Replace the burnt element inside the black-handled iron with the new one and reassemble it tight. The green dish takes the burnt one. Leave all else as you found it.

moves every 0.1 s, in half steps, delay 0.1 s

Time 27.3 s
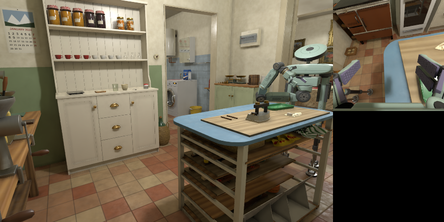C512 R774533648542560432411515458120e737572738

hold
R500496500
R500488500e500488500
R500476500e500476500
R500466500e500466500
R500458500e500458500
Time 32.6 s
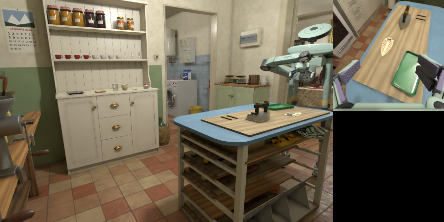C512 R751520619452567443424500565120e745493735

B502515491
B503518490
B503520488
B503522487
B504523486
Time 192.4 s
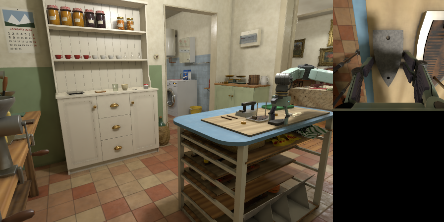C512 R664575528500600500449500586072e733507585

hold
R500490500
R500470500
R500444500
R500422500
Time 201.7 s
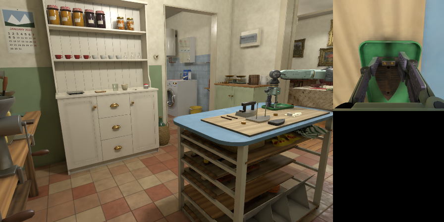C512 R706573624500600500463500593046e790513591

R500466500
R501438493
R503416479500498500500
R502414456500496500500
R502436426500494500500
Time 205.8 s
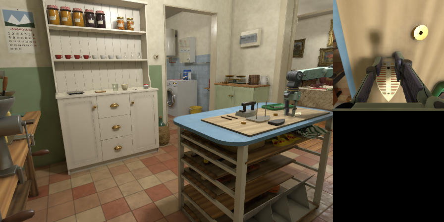C512 R706573567500600500448500586029e794507589

R500438500
R500410500
R491396498
R477398490
R451414483
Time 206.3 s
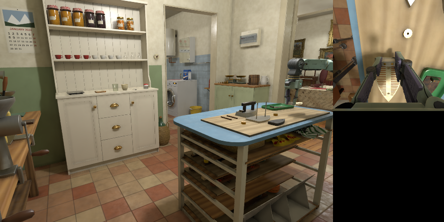C512 R704549567499600500448500586029e791496587

R423442472
R405468466
R397486462
R399498463501500501500
R397500465e388512496
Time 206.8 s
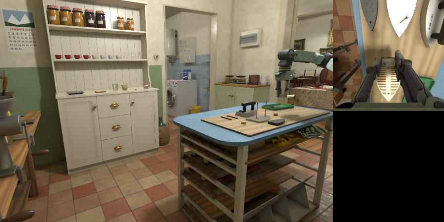C512 R679541558501600500448501585029e764488587

R395500462e384530495
R395504462e387520482
R397502462e396504469
R397500462
R399502463
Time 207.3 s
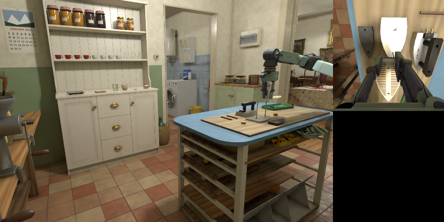C512 R650540547501600500448501585029e733492580

R403504467
R426510474
R460520485
R484520497
hold
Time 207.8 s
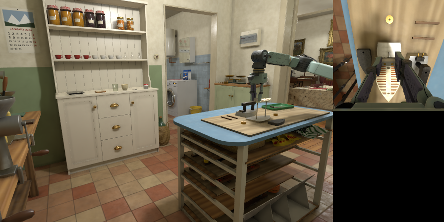C512 R634544541500600500448500586029e718494572

R499504501
R500502500
hold
R500502500
R500510500
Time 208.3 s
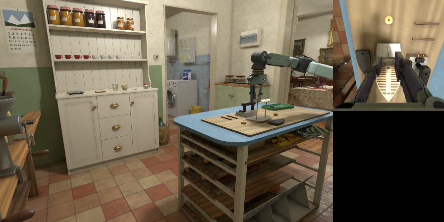C512 R634544541500600500448500586029e718494572

R501516501
R501518501
R500524500
R500538500
R499554501
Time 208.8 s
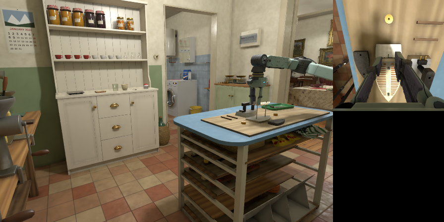C512 R634549541500600500448500586029e718496573

R499566501
R500570500
R501570501
R501558501
R500536500
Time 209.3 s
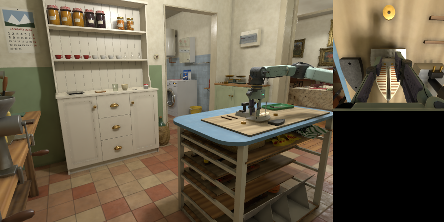C512 R634569542500600500448500586029e718506576

R501516499
R500506500
hold
hold
hold
R500500500500500500540
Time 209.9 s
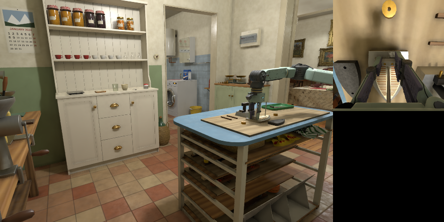C512 R634571542500600500448500586029e717507576

R500500500500500500540
R500498500500500500540
R500498500500500500540
R500500500
hold
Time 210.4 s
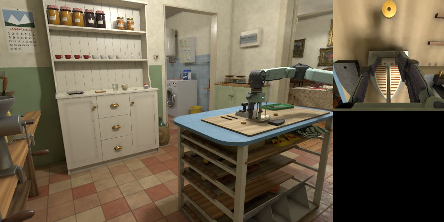C512 R634571542500600500448500586056e717507576

hold
hold
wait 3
R500498500
R500488500
R500470500
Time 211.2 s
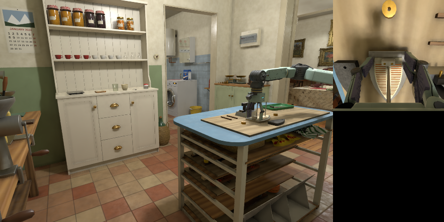C512 R634571542500600500448500586072e718506576

R500446500
R500420500
R500404500
R501402499
R514414494
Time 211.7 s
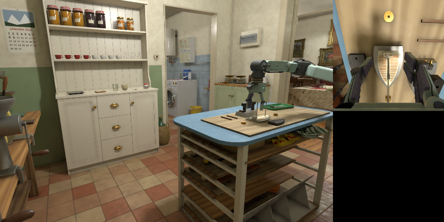C512 R634551542500600500448500586072e718496573

R535438485
R558468474
R577488465
R587504460
R590516460
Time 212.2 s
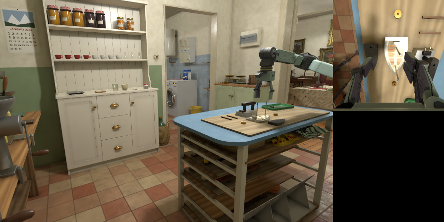C512 R648539535499600500448499586072e729489577

R579538466
R558566474
R536576484
R517566493
R504542498
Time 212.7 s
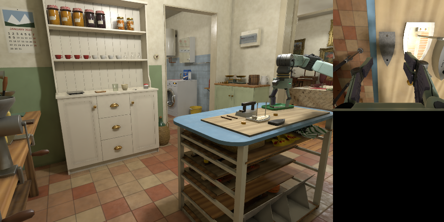C512 R664552528499600500448499586072e736492582

hold
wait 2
R500500500
hold
hold
R501522499
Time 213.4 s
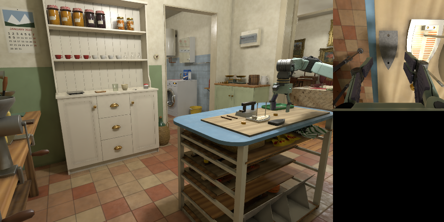C512 R664557528500600500448500586072e736495583

R501548499
R500566500
R500572500
R500556500
R500534500
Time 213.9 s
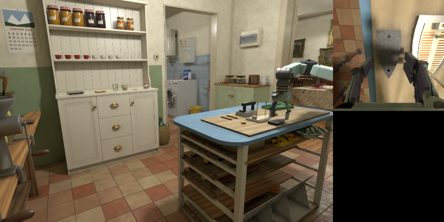C512 R665572528500600500448500586072e734502584

R500514500
R500504500
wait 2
R500500500500500500460
R500500500500500500460
R500500500500500500460
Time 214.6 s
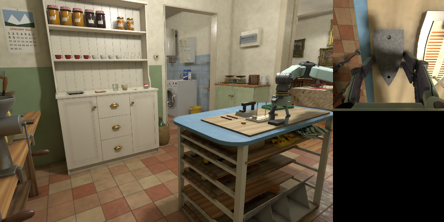C512 R665575528500600500448500586070e734503584

R500500500500500500460
R500500500500500500460
R501500499500500500490
R500500500500500500490
R500500500500500500490
